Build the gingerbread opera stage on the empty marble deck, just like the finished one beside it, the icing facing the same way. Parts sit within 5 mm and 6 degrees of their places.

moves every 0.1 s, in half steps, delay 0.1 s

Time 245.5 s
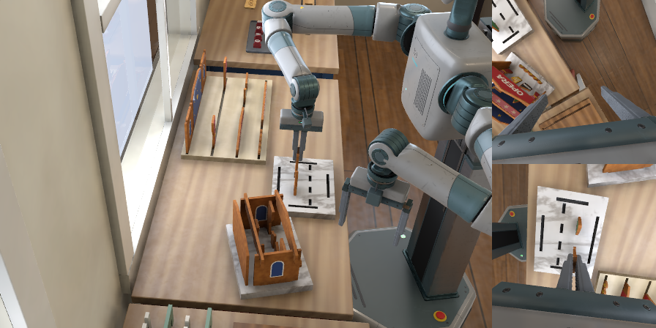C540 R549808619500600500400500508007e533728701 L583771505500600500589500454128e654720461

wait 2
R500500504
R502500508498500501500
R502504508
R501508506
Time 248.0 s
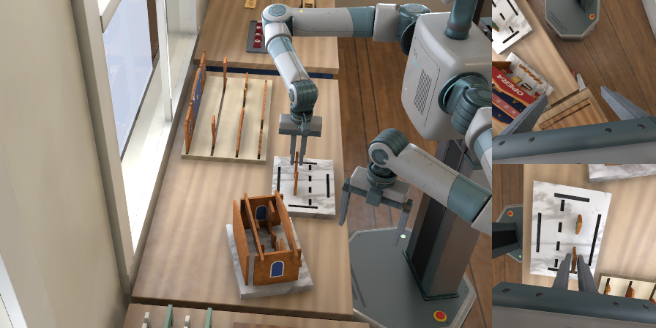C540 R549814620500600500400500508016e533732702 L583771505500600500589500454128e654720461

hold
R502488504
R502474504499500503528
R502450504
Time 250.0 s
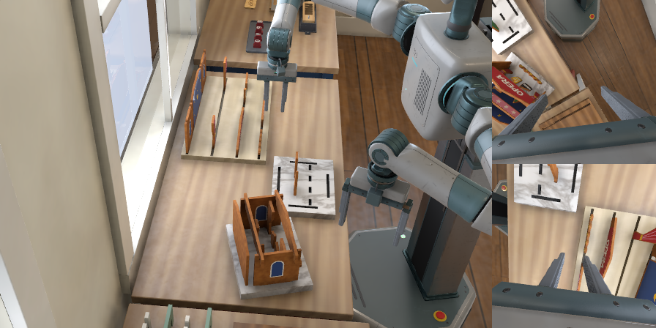C540 R531800677500600499400500508044e557722756 L583771505500600500589500454128e654720461

R452510663e588504583
R453516660e582508570
R453522660e574506560
R453524660
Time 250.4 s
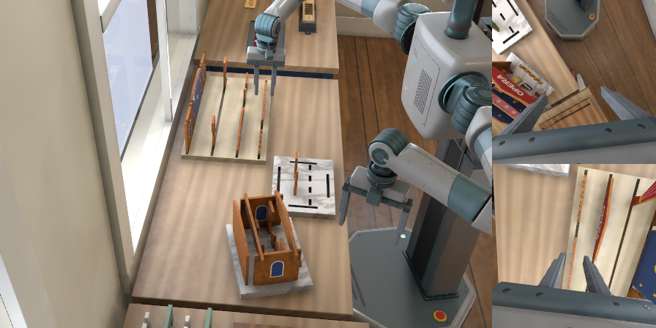C540 R523802703500600499400500508044e572723770 L583771506500600500589500454128e654720461

R453526660
R453524660
R454524655
R458522639
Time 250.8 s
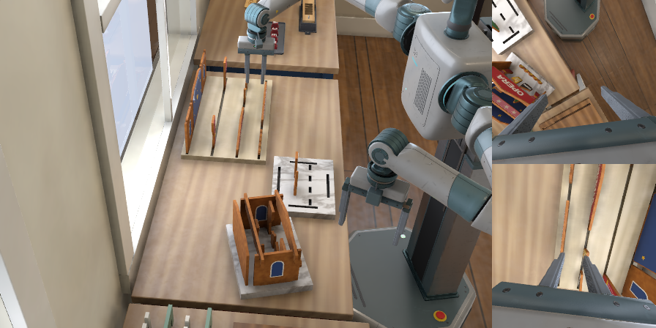C540 R515806729500600499400500508044e582724778 L583771506500600500589500454128e654720461

R464520618
R474514588
R483508558
R492502531
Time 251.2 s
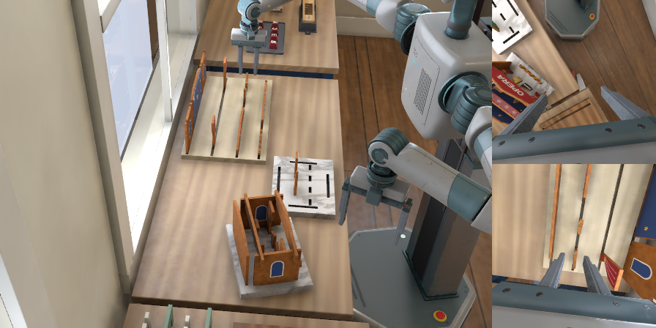C540 R510810748500600499400500508044e587726781 L583771506500600500589500454128e654720461

hold
hold
hold
hold
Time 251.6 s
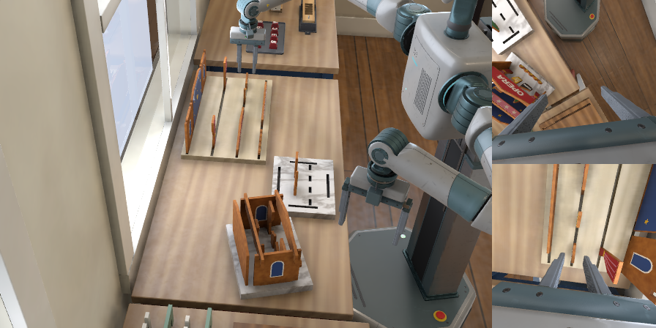C540 R509810751500600500400500508044e587726781 L583771506500600500589500454128e654720461

hold
hold
R503498496
hold
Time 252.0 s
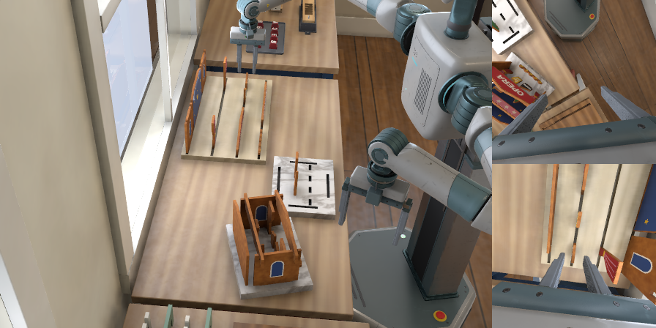C540 R509810750500600500400500508044e587726781 L583771506500600500589500454128e654720461

hold
R501498497
hold
hold
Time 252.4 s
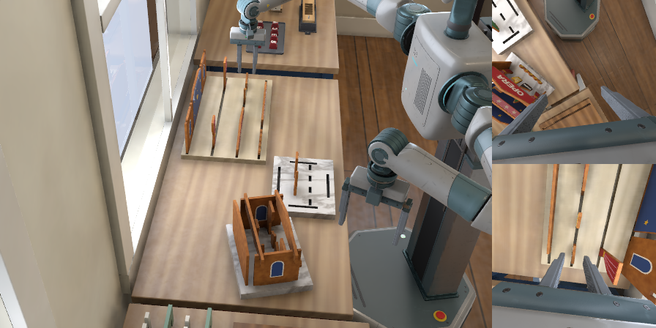C540 R509810750500600500400500508044e587726781 L583771506500600500589500454128e654720461

hold
hold
R503508501
R503522501e491500496
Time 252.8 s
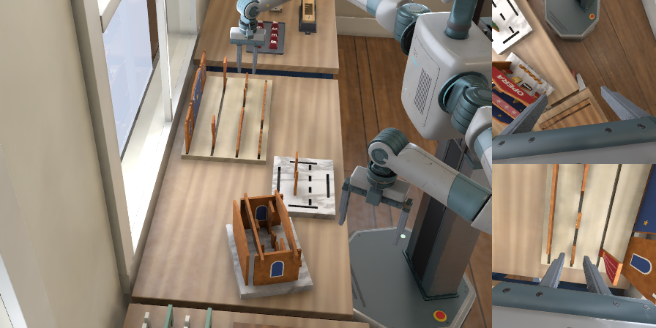C540 R509810750500600500400500508044e587726781 L583771506500600500589500454128e654720461

R503548501
R503564501
R503564501
R503550501
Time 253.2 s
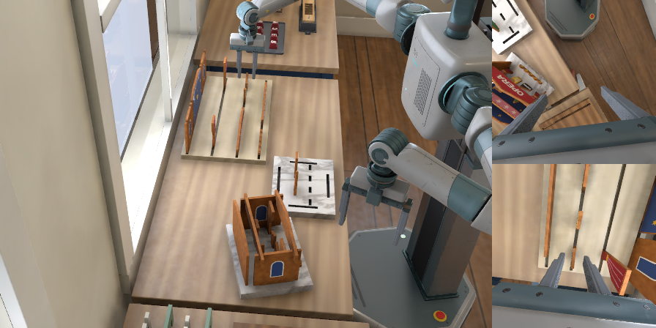C540 R509818750500600500400500508044e586727780 L583771506500600500589500454128e654720461

R503530501
R502514499500500500460
R503504501500500500460
R502500499500500500467
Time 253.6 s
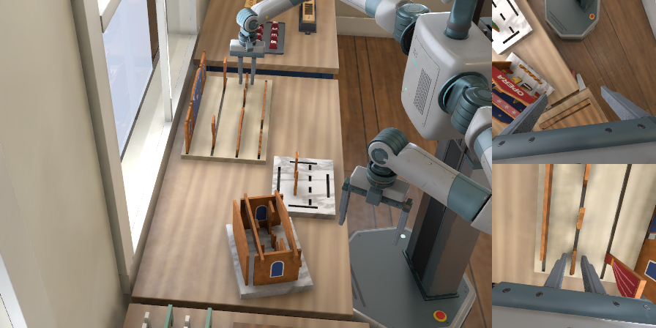C540 R509823750500600500400500508033e585729779 L583771506500600500589500454128e654720461

hold
R502496499
R502488499
R502472499
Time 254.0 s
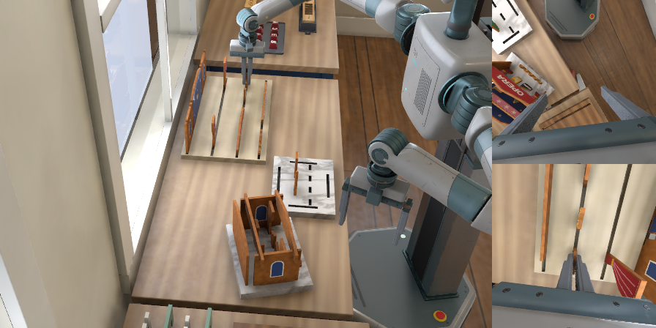C540 R509823750500600500400500508007e585729779 L583771506500600500589500454128e654720461

R502444499
R503414494
R509386479
R518372457
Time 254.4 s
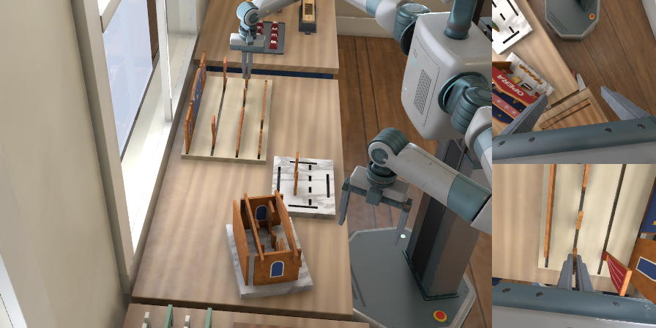C540 R509817750500600500400500508007e586727780 L583771506500600500589500454128e654720461

R529380426e499466498
R538400396e486468491
R546432372e470472482
R552460358
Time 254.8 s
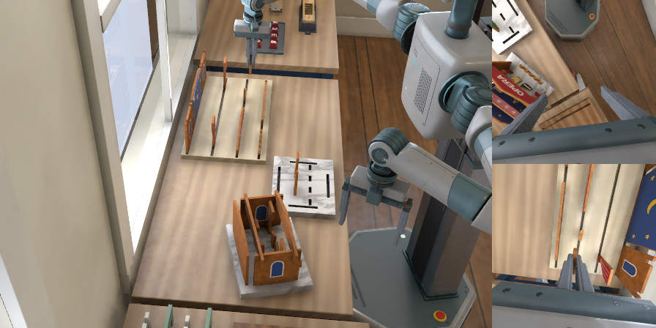C540 R513796737499600500400499508007e587722781 L583771506500600500589500454128e654720461

R556482349
R557492346
R558498343
R558500343
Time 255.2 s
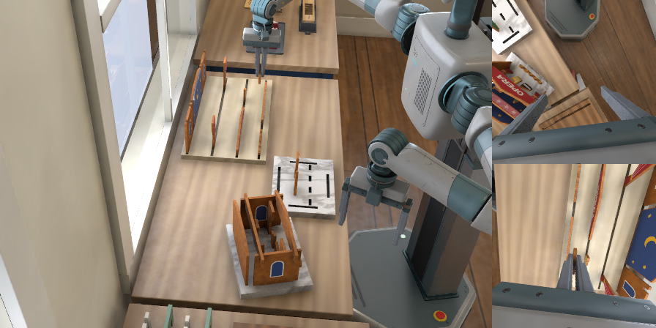C540 R521793713499600501400499508007e580720777 L583771506500600500589500454128e654720461

R558500343e417490431
R558500343e411490420 Le497500499
R556498344e405490405
R556498344e403494397 Le498490501
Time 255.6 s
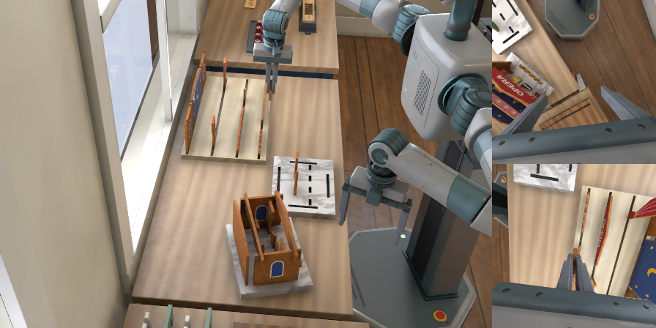C540 R530793688500600501400500508007e567719767 L583771506500600500589500454128e654721461

R557500346e404498385
R559498345e407496373 Le497494499
R559500345e411500364
R559500345e418496351
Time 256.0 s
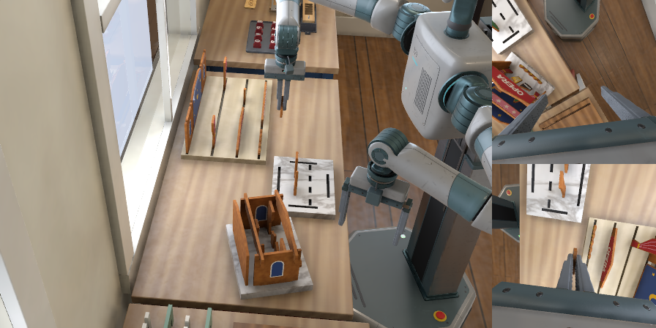C540 R539793663500600501400500508007e552717749 L583771505500600500589500454128e654719461

R556498344
R556498344
R555496345
R555500347
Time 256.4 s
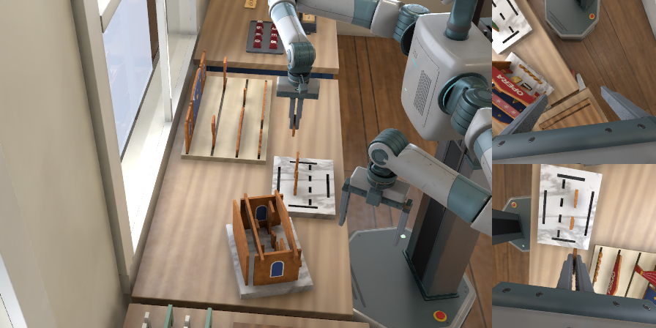C540 R548793637500600501400500508007e539717724 L583771505500600500589500454128e654720461

R556512351
R554528361e479522344
R546558381e488540364
R535582407
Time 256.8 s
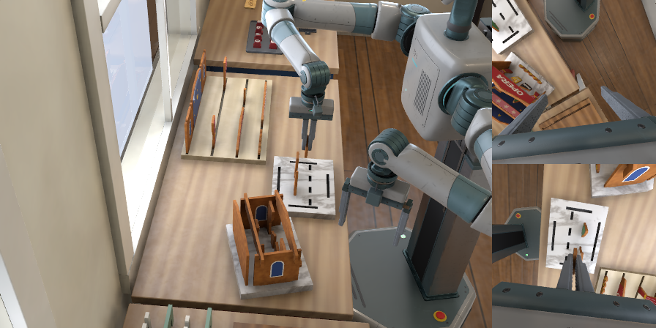C540 R556795613500600501400500508007e532719697 L583771505500600500589500454128e654720461

R523602441
R515604468
R507586487
R504560498
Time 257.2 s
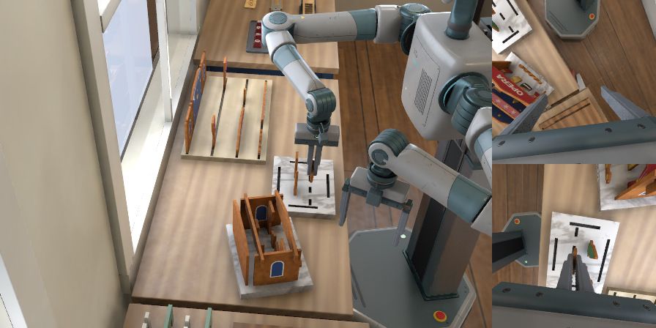C540 R560811602500600501400500508007e532728682 L583771505500600500589500454128e654720461

R503532501
hold
R501504502
hold
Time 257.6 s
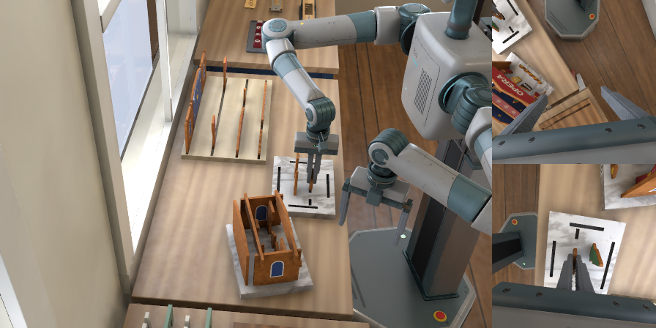C540 R560817602500600500400500508007e533734681 L583771505500600500589500454128e654720461

hold
hold
hold
hold
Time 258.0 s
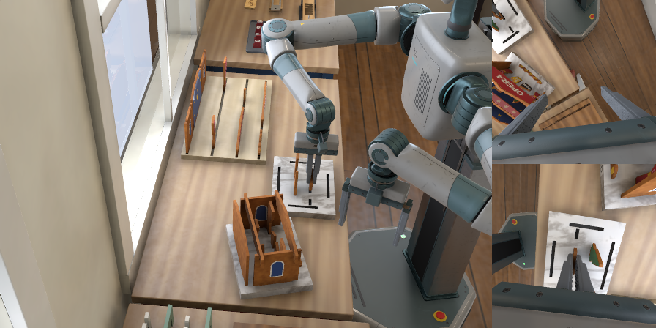C540 R560817602500600500400500508007e533734681 L583771505500600500589500454128e654720461

R502498504
R501498506
hold
hold
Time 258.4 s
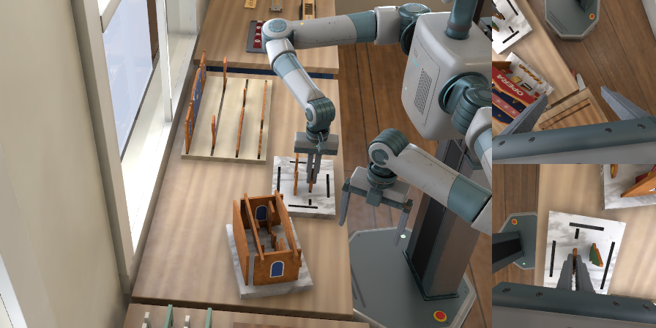C540 R560817602500600500400500508007e533734681 L583771505500600500589500454128e654720461

hold
hold
R503498501
hold
